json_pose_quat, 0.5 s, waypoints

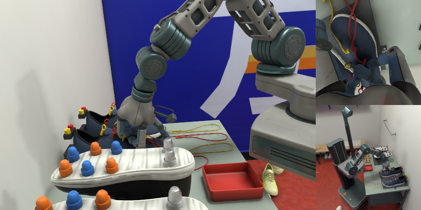R 437 364 77, 31 16 -94, 20 95 23, 84, tips 0 -126 136, 8 0 130, 0 -23 99, -8 0 130. Base. Camera -122 708 433, 72 -60 -34, -66 -75 -7
{"arm": {"position": [0.437, 0.364, 0.077], "rotation": [0.145, 0.118, 0.977, 0.100], "gripper": 0.084, "thumb": [0.000, -0.126, 0.136], "index": [0.008, 0.000, 0.130], "middle": [0.000, -0.023, 0.099], "ring": [-0.008, 0.000, 0.130]}, "base": [0.000, 0.000, 0.000]}

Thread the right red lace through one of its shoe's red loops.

{"arm": {"position": [0.438, 0.363, 0.076], "rotation": [0.145, 0.119, 0.977, 0.100], "thumb": [0.000, -0.126, 0.135], "index": [0.002, 0.000, 0.125], "middle": [0.000, -0.024, 0.099], "ring": [-0.002, 0.000, 0.126]}}
